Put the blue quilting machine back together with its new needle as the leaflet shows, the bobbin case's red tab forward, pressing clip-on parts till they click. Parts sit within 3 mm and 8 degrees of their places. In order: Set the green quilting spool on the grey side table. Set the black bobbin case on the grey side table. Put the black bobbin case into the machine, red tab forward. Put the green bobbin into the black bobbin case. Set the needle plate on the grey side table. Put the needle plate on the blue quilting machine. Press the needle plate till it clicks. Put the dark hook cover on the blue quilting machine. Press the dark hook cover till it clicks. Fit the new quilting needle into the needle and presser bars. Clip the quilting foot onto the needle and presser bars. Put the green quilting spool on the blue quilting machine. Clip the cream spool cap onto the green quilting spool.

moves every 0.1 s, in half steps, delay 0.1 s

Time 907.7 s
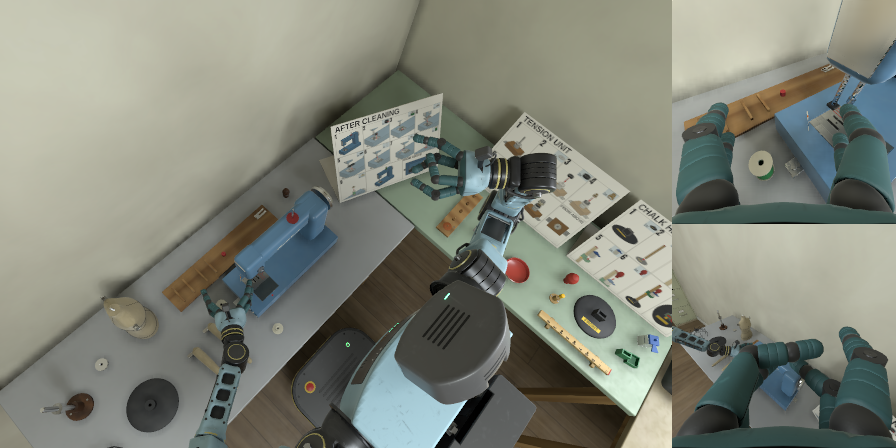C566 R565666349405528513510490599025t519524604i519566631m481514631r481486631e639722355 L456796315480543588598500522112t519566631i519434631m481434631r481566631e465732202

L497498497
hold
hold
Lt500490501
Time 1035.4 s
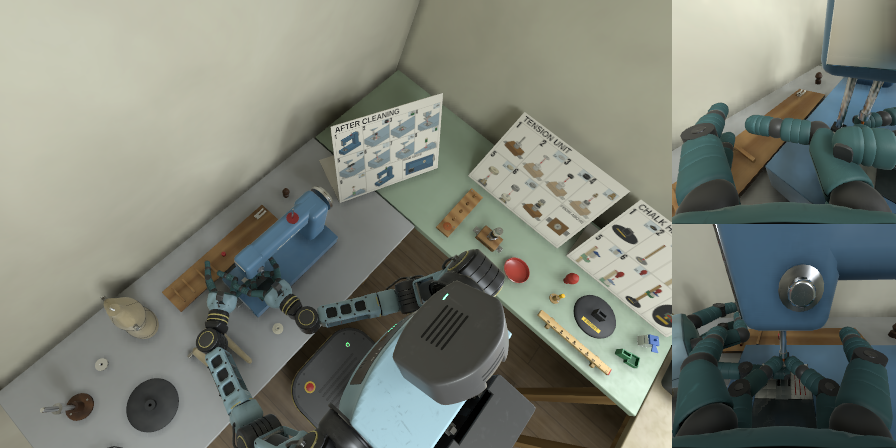C566 R477794329427521565567501575112t521433630i519566631m481508631r481491631e589763307 L457799332510516598599508489026t519476604i519434631m481434631r481577627e491757221

Rr500504498
Rm500498499
Rm500497499
Rm500496499
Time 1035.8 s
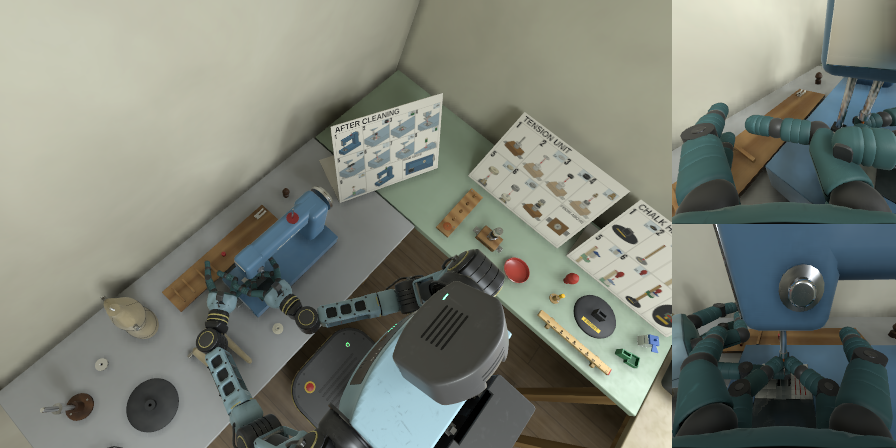C566 R476794329427521565567501575112t521433630i519566631m481507631r481492630e589763307 L457799332510516598599508489026t519476604i519434631m481434631r481577627e491757221

hold
Rr500503499
Rm500497499
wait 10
L500498500
R504500500 L497500499496500502500
R503500501 L496500495497500503500
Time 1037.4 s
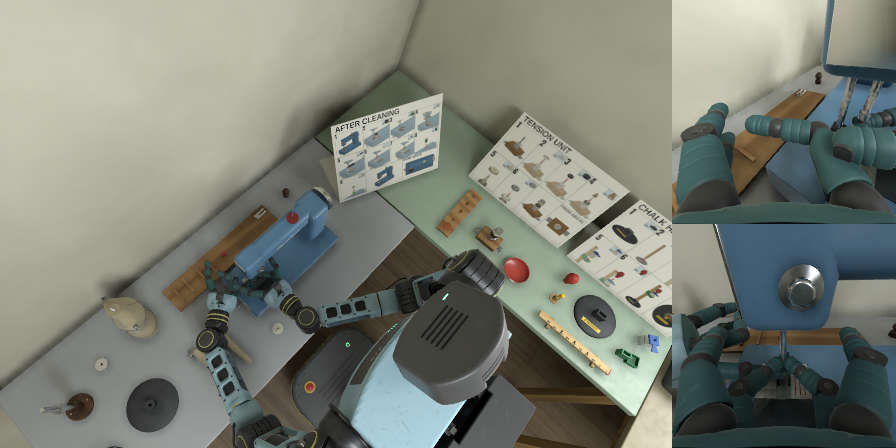C566 R477794329427521565567501575112t521433630i519566631m481507631r481492631e589763307 L457799332510516598599508489026t519476604i519434631m481434631r481577627e491757221

L494500491
R501500502 L498500490
hold
L504498494
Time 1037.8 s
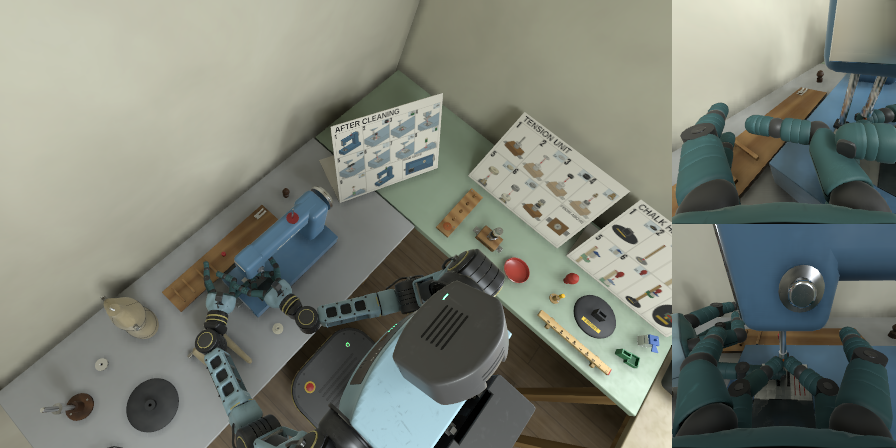C566 R476794329427521565567501575112t520433630i519566631m481507631r481492631e589763307 L456799332509517598599510489026t519476604i519434631m481434631r481577627e490757221

L503498497
hold
hold
hold
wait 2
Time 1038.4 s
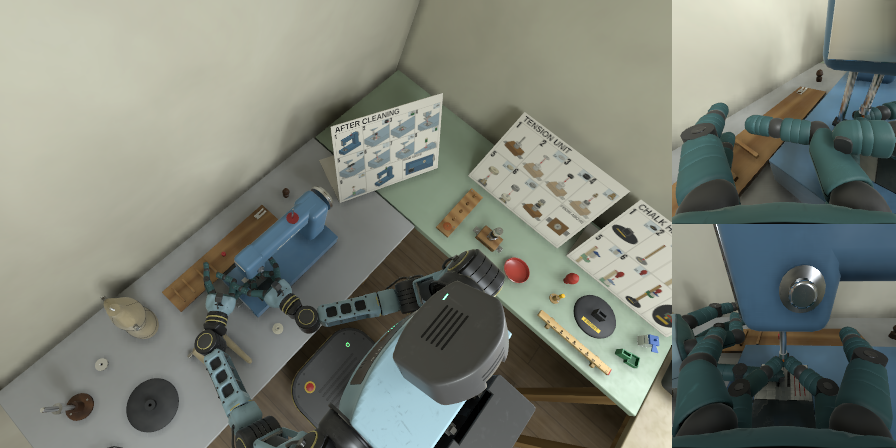C566 R476794329427521565566500575112t520432630i519566631m481507631r481492631e589763308 L456799331509517598599510489026t519476604i519434631m481434631r481577627e490757220

hold
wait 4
R501500502 L504498498499500503500
L504500500500500504500
L507500501500500506500
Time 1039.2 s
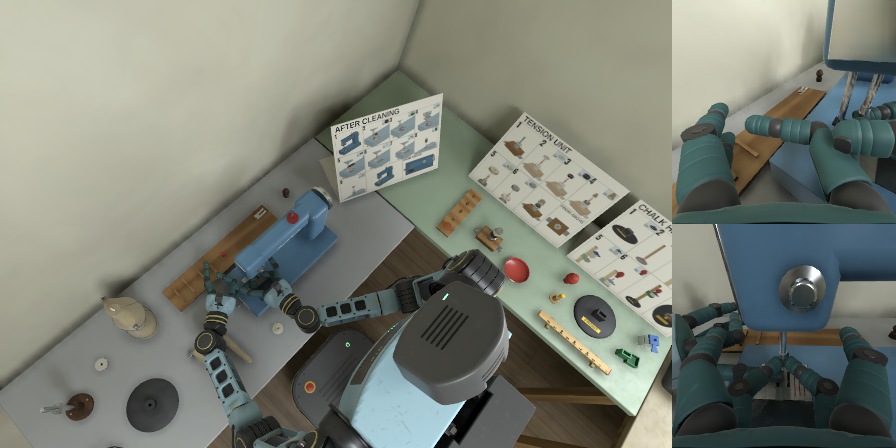C566 R476794329427521565566500575112t520432630i519566631m481507631r481492631e589763308 L456799331509517598599510489026t519476604i519434631m481434631r481577627e490757220

L508502503
hold
hold
hold
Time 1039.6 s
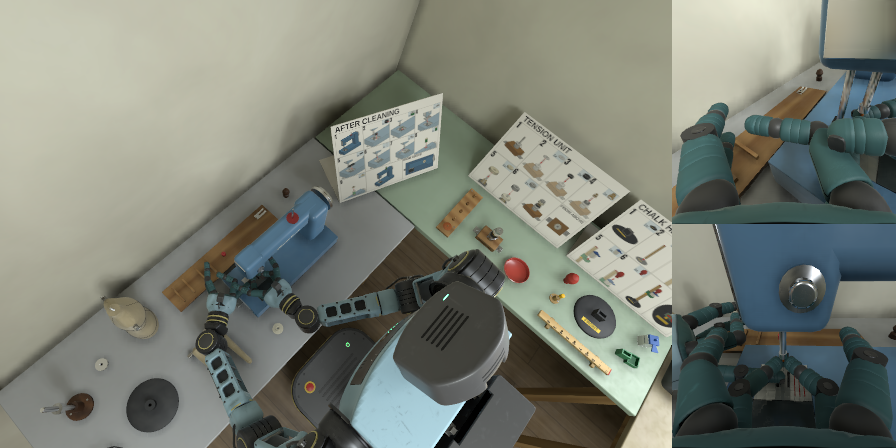C566 R476794329427521565566500575112t519434631i519566631m481507631r481492631e589763308 L456799331509517598599512489026t519476604i519434631m481434631r481577627e491757221

hold
hold
hold
hold
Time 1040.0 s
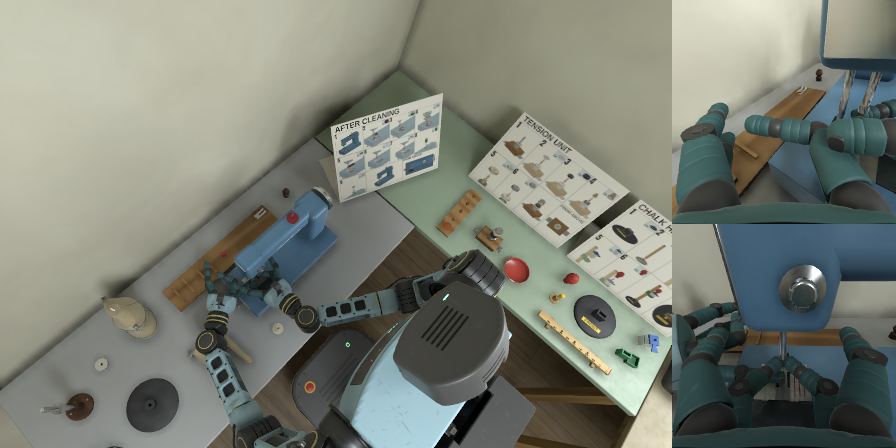C566 R476794329427521565566500575112t519434631i519566631m481507631r481492631e589763308 L456799331510517598599512488026t519476604i519434631m481434631r481577627e491757221

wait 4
R500498500 L505500502
R498498501
L508500503
L509500505
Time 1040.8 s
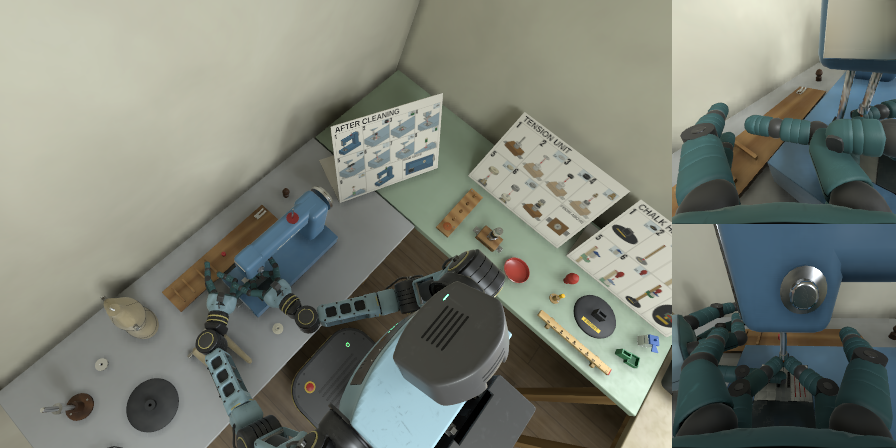C566 R476794329427521565566500575112t519434631i519566631m481507631r481492631e589763308 L456799332509517598599512488026t519476604i519434631m481434631r481577627e491757221

L509500505
L509500505
hold
hold
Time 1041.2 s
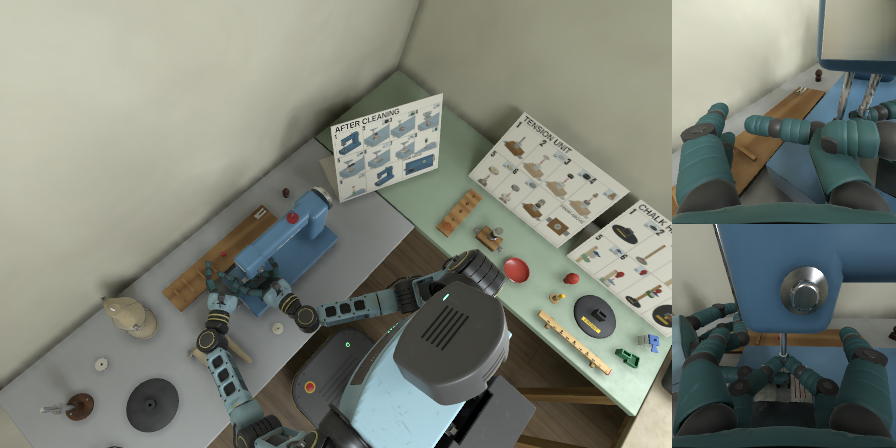C566 R476794329427521565566500575112t519436631i519566631m481507631r481492631e589763308 L457799332509517598599512488026t519476604i519434631m481434631r481577627e491757221

hold
hold
hold
hold
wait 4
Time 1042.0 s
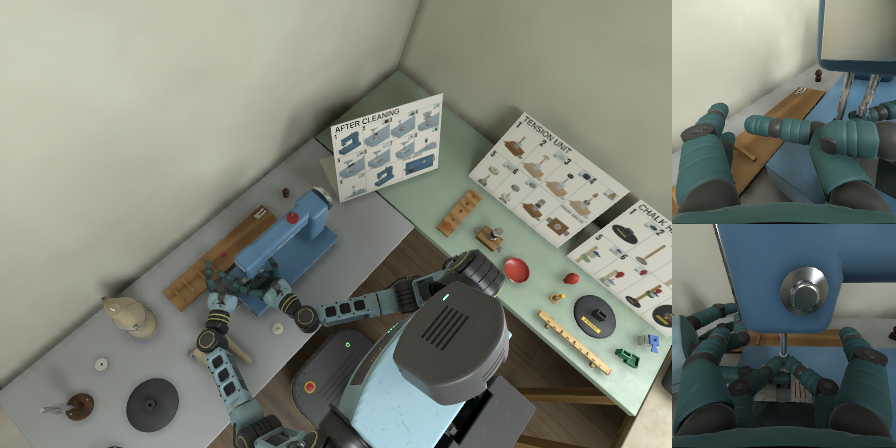C566 R476794329427521565566500575112t519436631i519566631m481507631r481492631e589763308 L457799332510517598599512488026t519476604i519434631m481434631r481577627e491757221

hold
L503502503
L502502504
hold
L501500502
hold
Lr500501500
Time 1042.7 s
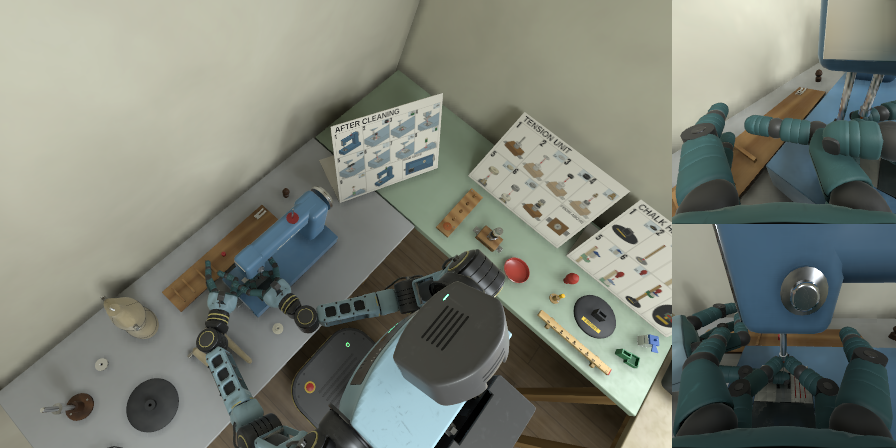C566 R476794329427521565566500575112t519436632i519566631m481507631r481492631e589763307 L457799332510517598599512488026t519476604i519434631m481434631r481578626e491757222

hold
L504500498
hold
hold
hold
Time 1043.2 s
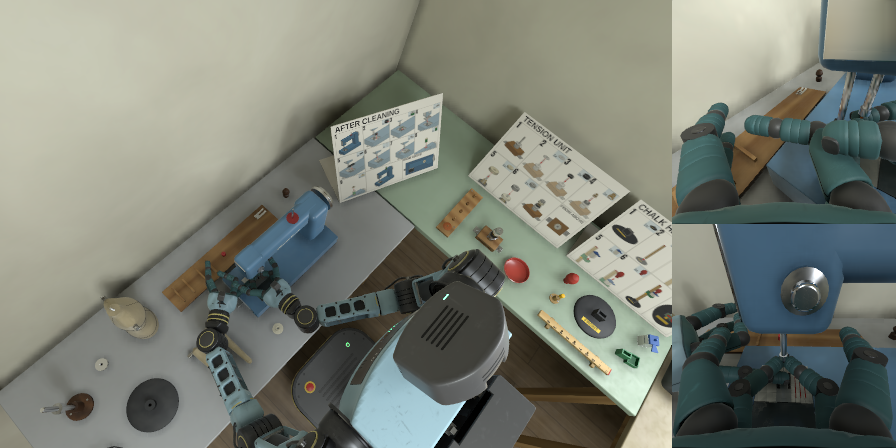C566 R476794329427521565566500575112t519436632i519566631m481507631r481492631e589763307 L457799332509517598599512489026t519476604i519434631m481434631r481578627e491757221

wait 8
L503500501
L502500504
hold
hold
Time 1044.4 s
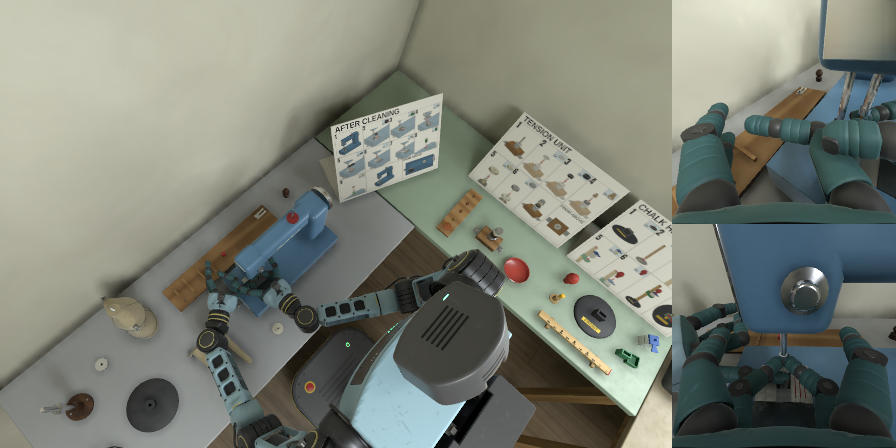C566 R476794329427521565566500575112t519436631i519566631m481507631r481492631e589763307 L457799332509517598599512489026t519476604i519434631m481434631r481578627e491757221

L501500502
hold
L503500501
L504500498
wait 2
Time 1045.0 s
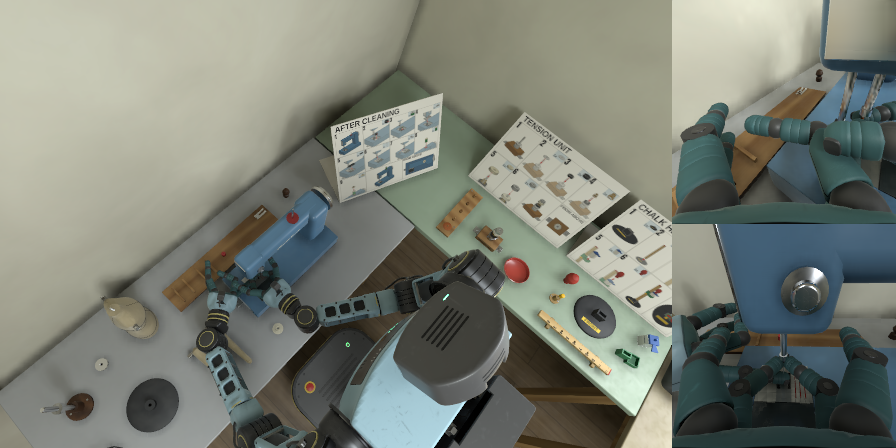C566 R476794329427521565567500575112t519436631i519566631m481507631r481492631e589763307 L457799332509517598599512488026t519476604i519434631m481434631r481578626e491757222

hold
hold
hold
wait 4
L501500497
